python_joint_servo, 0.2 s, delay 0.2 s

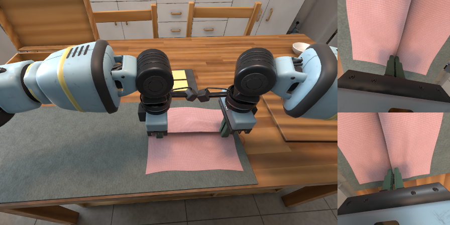R joints 122 40 -89 111 86 -90 -22, 489 -163 18, 0 0 -100, 100 5 0, 6. L joints 122 19 -89 101 86 -90 -6, 483 28 18, 0 0 -100, -100 -4 0, 2. Torso joints 262. Base. Head 0 50. Camera 233 0 408, 64 0 -76, 0 -100 0
right.servo_j([2.121, 0.704, -1.546, 1.942, 1.508, -1.567, -0.384])
right.gripper.move(0.006)
left.servo_j([2.130, 0.323, -1.558, 1.759, 1.507, -1.570, -0.099])
left.gripper.move(0.002)
torso.move(0.262)
base.move(0.000, 0.000, 0.000)
head.move(0.002, 0.871)

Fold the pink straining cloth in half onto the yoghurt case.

right.servo_j([2.121, 0.701, -1.545, 1.936, 1.511, -1.571, -0.386])
right.gripper.move(0.007)
left.servo_j([2.124, 0.321, -1.562, 1.755, 1.504, -1.568, -0.099])
left.gripper.move(0.000)
